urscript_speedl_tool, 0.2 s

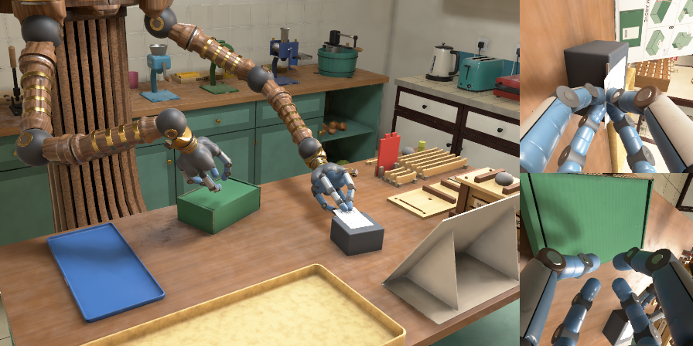R -121 645 1462, 38 79 49, 90 -44 1, 30, tips 0 -25 179, 25 0 179, 0 25 179, -25 0 179. L 284 725 1441, 34 37 -87, 75 -66 1, 3, tips 0 11 179, 11 0 178, 0 -11 179, -12 0 179. Base. Camera 807, 1 39 92, 100 -2 0

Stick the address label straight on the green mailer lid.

speedl(in_tool([-0.002, 0.000, 0.000, 0.00, 0.00, 0.00]), a=5) # right
rq_move(216) # right
set_thumb([0.000, 0.000, 0.000]) # right
set_index([0.000, 0.000, 0.000]) # right
set_middle([0.000, 0.000, 0.000]) # right
set_ring([0.000, 0.000, 0.000]) # right
speedl(in_tool([-0.034, 0.033, -0.022, 0.00, 0.00, 0.00]), a=5) # left
rq_move(255) # left
set_thumb([0.000, 0.000, 0.000]) # left
set_index([0.000, 0.000, 0.000]) # left
set_middle([0.000, 0.000, 0.000]) # left
set_ring([0.000, 0.000, 0.000]) # left
set_base([0.000, 0.000, 0.00])
